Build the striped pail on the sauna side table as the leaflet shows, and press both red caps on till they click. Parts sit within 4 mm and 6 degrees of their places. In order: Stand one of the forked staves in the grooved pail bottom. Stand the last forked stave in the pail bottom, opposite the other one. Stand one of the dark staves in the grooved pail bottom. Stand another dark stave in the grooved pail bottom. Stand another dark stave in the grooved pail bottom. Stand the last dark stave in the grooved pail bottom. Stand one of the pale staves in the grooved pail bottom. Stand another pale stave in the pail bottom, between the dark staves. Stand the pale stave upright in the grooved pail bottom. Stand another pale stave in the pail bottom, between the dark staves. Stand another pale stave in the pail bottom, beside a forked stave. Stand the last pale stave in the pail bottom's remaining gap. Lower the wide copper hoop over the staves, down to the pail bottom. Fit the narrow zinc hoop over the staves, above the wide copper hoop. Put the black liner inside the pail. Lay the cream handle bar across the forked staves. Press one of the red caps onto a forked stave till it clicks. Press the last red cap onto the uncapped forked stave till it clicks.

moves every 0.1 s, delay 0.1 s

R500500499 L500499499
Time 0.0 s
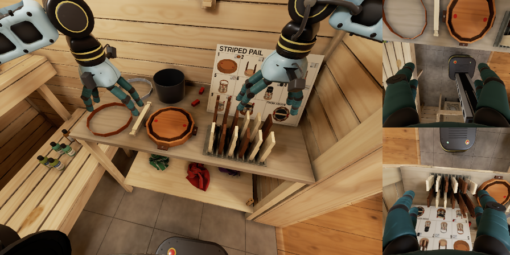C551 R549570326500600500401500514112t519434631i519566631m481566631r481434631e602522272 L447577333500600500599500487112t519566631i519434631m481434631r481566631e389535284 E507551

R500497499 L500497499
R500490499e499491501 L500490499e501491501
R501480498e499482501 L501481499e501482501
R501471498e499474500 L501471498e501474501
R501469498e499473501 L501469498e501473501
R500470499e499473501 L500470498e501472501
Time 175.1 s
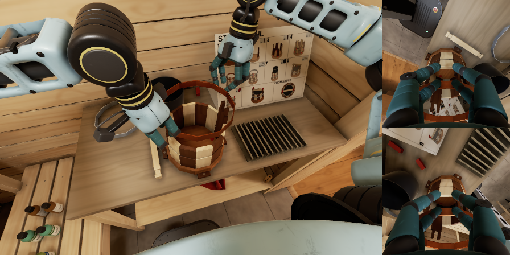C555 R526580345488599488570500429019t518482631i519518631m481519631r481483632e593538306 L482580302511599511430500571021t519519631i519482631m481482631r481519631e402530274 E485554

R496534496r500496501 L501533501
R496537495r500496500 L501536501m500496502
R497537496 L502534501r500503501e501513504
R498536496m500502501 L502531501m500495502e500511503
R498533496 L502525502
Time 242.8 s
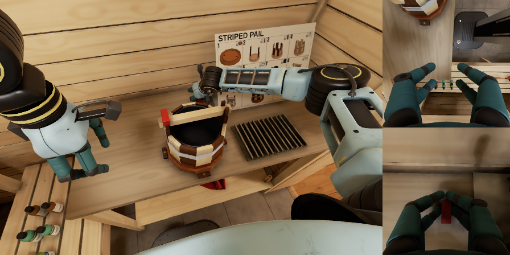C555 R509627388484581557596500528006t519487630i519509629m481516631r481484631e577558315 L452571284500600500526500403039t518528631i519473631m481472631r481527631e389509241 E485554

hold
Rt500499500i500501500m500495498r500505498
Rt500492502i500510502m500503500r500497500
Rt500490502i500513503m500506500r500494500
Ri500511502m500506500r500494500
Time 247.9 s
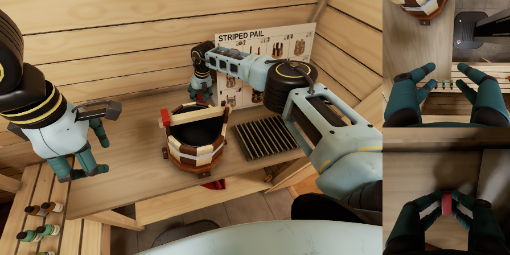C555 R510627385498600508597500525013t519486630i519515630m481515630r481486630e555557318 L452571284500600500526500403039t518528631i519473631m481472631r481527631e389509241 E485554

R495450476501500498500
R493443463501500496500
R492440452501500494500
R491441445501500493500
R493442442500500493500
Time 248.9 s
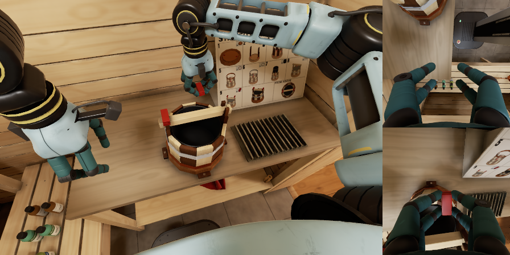C555 R508581346513598514596484525013t519487630i519515630m481515630r481486630e574532314 L452571284500600500526500403039t518528631i519473631m481472631r481527631e389509241 E485554

R521455451500500493500e514463483
R522463452500500493500e514461480
R519478459500500494500e512466480
R514497470500500495500e508480487
R508510483t500517492i500470483m500470483e503492495
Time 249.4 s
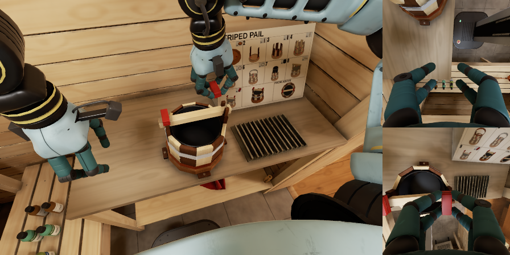C555 R516568328521596516594475525013t519487630i519515630m481515630r481486630e580519307 L452572284500600500526500403039t518528631i519473631m481472631r481527631e389509242 E485554

R504514493
R501510498
hold
hold
hold
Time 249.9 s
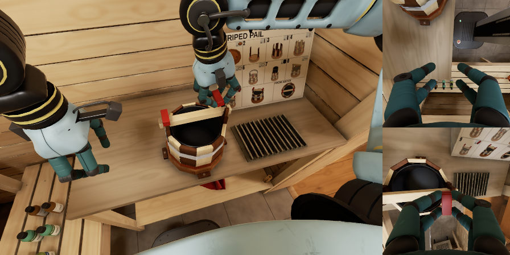C555 R517572327523596515593474525013t519486630i519515630m481515630r481486630e580519307 L452572284500600500526500403039t518528631i519473631m481472631r481527631e389509241 E485554

hold
hold
R505507501
R509514503
R512518503
R511516503
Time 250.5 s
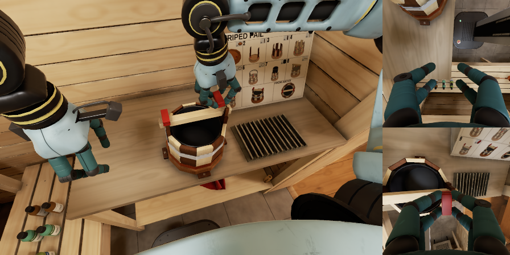C555 R519575327523596515593474525013t519486630i519515630m481515630r481486630e582521307 L452572284500600500526500403039t518528631i519473631m481472631r481527631e389509241 E485554

R510511502
R508507501
R507503501
R506501501
R506500501
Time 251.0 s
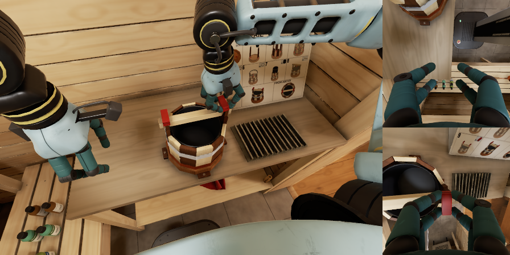C555 R523579328523596515593474525013t519486630i519515630m481515630r481486630e585523306 L452572284500600500526500403039t518528631i519473631m481472631r481527631e389509241 E485554

R506500500
R504501499
R502502499500500501500
R502502499498500506500
R502502500497500513500
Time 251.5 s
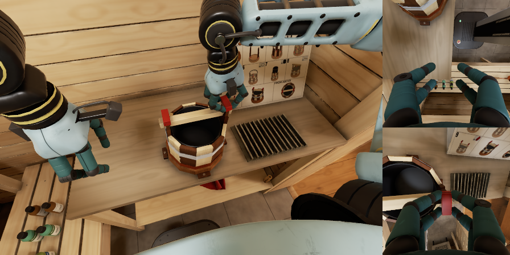C555 R524580329522596515594475525013t519486630i519515630m481515630r481486630e588524306 L452572284500600500526500403039t518528631i519473631m481472631r481527631e389509241 E485554

R503501500495500517500
R503501500495500517500
R502501499496500514500
R500501499498500510500
Rt500516493i500470482r500528485
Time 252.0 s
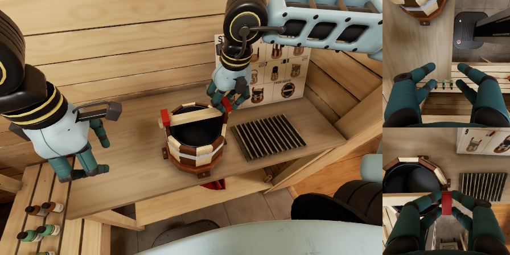C555 R524580329501600509597497526013t519486630i519515630m481515630r481486630e597530301 L452572284500600500526500403039t518528631i519473631m481472631r481527631e389509241 E485554

hold
R500499499
hold
hold
R500502499
R500506499
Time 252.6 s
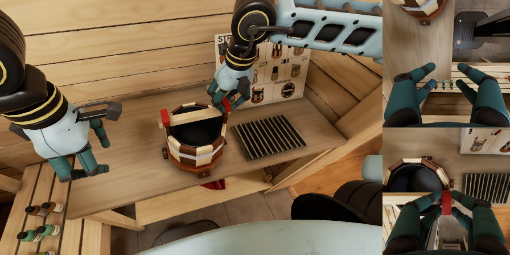C555 R524581329498600509597500526013t519486630i519515630m481515630r481486630e598530301 L452572284500600500526500403039t518528631i519473631m481472631r481527631e389509242 E485554

R500509499
R500511498
R501511499
R501509499499500500500
R501505500t500519491i500472485m500471484r500529484
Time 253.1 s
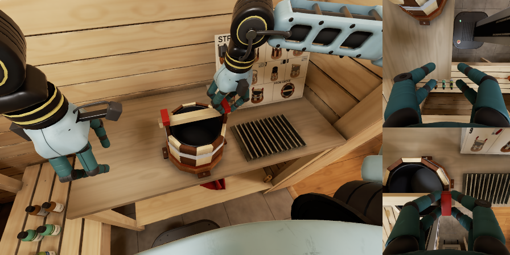C554 R524582330498600509597500525012t519486630i519514630m481514630r481486630e598531302 L452572285500600500526500403039t518528631i519473631m481472631r481527631e389510242 E485554

R501501500
R501497500e499496499
R501493499
hold
R500494498
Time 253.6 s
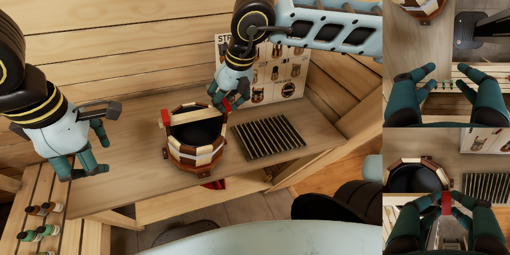C555 R524580329498600508597500526013t519486630i519515630m481515630r481486630e598530300 L452572284500600500526500403039t518528631i519473631m481472631r481527631e389509241 E485554

hold
hold
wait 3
R500502498
R500505498
R500505499
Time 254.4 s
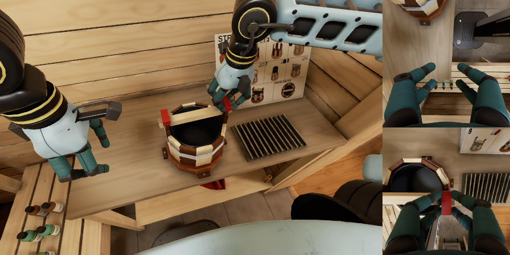C555 R524580329498600508597500526013t519486630i519515630m481515630r481486630e598530300 L452572284500600500526500403039t518528631i519473631m481472631r481527631e389509241 E485554

hold
hold
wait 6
R499501499
hold
hold
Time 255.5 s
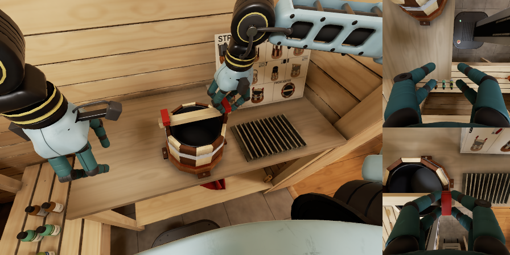C555 R524581329498600508597500525013t519486630i519515630m481515630r481486630e598530301 L452572284500600500526500403039t518528631i519473631m481472631r481527631e389509242 E485554

hold
R500501499t500514494i500478489m500477489r500522489
R500502499t500505498i500492497m500492497r500508497
Rt500499500i500501500m500501500r500499500
R500500499t500497500i500503500m500503500r500497500
R500495499t500495500i500505500m500505500r500495500
R501488499t500483500i500517500m500517500r500482500
R502474499t500484501
R506463501t500489501i500511501m500512501r500488501
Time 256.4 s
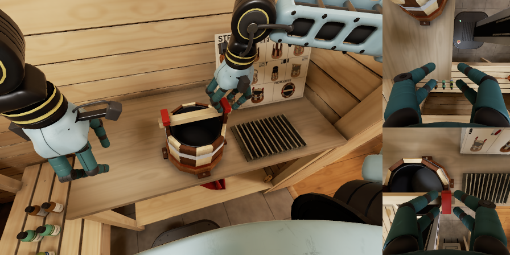C555 R524578329498600508597500525041t519471630i519528631m481528631r481472631e598529300 L452572284500600500526500403039t518528631i519473631m481472631r481527631e389509241 E485554

R519459507499500500500m500505500
R534463513498500499500r500499500
R548477518497500499500
R555492521496500498500e521510483
R556503521496500498500
